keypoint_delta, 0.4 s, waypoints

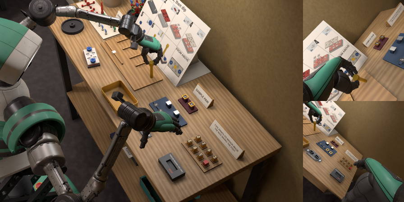R 32 1030 770, 0 100 0, 79 0 61, 96, tips 15 -12 123, 21 106 124, 4 106 125, -13 107 122, -28 104 102. L 16 1189 1287, -1 100 0, -99 -1 -16, 17, tips 15 -29 125, 24 -61 126, 7 -60 126, -10 -40 66, -21 -39 59. Base. Camera 1292, 1 75 67, 100 -1 0

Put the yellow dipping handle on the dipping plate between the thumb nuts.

R500500500 L486472507517500502484500497t501483495i499508498m499506496r500500497l501500497 B500500500
